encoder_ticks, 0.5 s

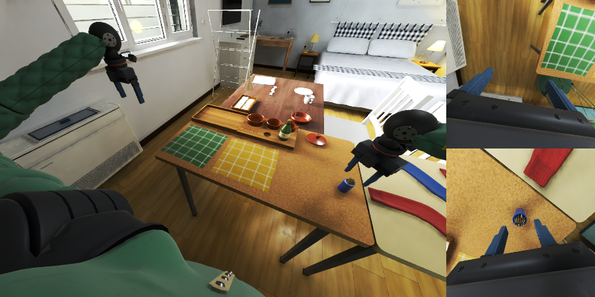R joints 91 56 -92 124 -90 88 -73, 633 -222 94, 0 0 -100, -64 -77 0, 56. L joints -53 79 75 115 93 -111 16, 487 694 239, 0 0 -100, 0 -100 0, 110. Torso joints 563. Base. Camera 131 43 526, 63 35 -69, 48 -88 0
3088,2688,997,3457,1021,3054,1222,56,1440,2950,2900,3355,3105,780,2226,110,563,0,0,2048

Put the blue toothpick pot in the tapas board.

3053,2683,982,3451,981,3029,1223,56,1440,2951,2901,3355,3106,779,2226,110,563,0,0,2048
